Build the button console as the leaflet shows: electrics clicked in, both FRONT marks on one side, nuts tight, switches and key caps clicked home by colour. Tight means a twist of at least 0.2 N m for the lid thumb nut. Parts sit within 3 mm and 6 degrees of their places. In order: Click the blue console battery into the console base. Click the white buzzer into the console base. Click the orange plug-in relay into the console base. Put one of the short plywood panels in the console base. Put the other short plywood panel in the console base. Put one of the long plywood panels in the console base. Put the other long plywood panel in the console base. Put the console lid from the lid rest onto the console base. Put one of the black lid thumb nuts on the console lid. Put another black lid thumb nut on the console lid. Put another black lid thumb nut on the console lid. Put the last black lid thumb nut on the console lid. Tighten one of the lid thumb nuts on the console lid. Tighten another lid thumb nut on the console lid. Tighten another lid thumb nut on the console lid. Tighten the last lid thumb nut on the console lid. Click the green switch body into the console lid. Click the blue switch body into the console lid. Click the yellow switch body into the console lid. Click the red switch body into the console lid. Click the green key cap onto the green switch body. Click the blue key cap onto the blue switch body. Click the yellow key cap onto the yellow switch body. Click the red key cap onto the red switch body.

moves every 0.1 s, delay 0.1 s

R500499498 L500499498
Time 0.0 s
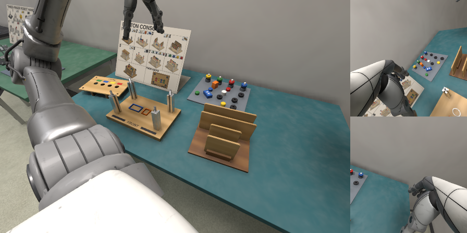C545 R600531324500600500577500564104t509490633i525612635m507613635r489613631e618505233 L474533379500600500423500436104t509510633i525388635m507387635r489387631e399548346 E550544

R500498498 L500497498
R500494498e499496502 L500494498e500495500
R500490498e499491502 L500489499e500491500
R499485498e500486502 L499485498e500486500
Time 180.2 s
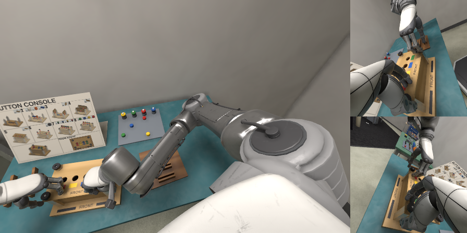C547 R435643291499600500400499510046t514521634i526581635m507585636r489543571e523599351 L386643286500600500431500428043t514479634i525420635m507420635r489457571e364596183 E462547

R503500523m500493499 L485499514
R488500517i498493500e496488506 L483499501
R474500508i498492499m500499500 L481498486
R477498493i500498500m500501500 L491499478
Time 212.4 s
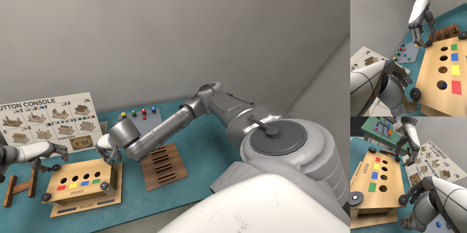C547 R429643323500600500407500537043t514521634i525581636m506579635r489544571e530590356 L376643313500600500443500418044t514479634i525419635m507420635r489457571e363595205 E462547

R493499494i500499500 L501499491
Ri501502500
L502499501
hold
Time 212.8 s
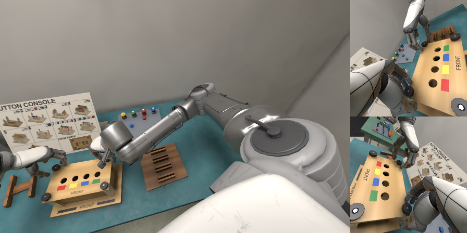C547 R426643322500600500407500537043t514521634i525579636m506580635r489544571e528591356 L377643311500600500443500418044t514479634i525419635m507420635r489457571e363595205 E462547

hold
R505498488 L512498502
R508498481 L520498505
R511498492 L511498508
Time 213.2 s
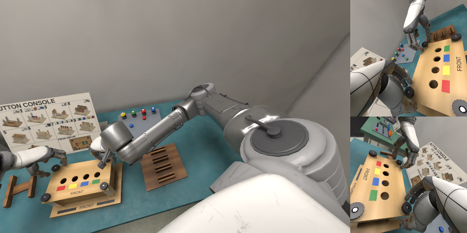C547 R427643320500600500407500537044t514521634i526580636m506580635r489544571e528591356 L379643311500600500443500418044t514479634i525419635m507420635r489457571e363595205 E462547

R512499510 L494499510
R512500520 L485499512
R509500522m500494499 L483499511
R493500521i498495499e498490505 L481499497t501497500
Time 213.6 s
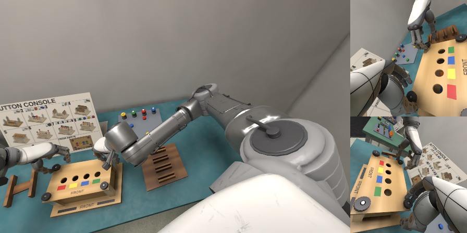C547 R431643321500600500407500537047t514520634i527585636m507583636r489544571e532591357 L378643315500600500443500418046t513481634i525419635m507419635r489457571e364595209 E462547

R476500516i498494499m500499500e481492502 L482499482t500499500
R475498500m500501500 L493499476
R485498485i500500501m500501500 L508499480
R493498480i500501500 L518500483
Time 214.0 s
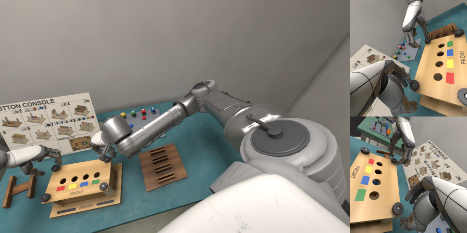C547 R424643326500600500407500537043t514520634i525580635m507580635r489544571e528589357 L372643311500600500443500418044t514479634i525417636m507419635r489457571e362594204 E462547

R496499479 L521499487i500506499
R509499479t501506499 L523500502i500504499
R523499482 L520500519i500501500m500505499
R525500498t500502500e520499504 L508499523m500501500
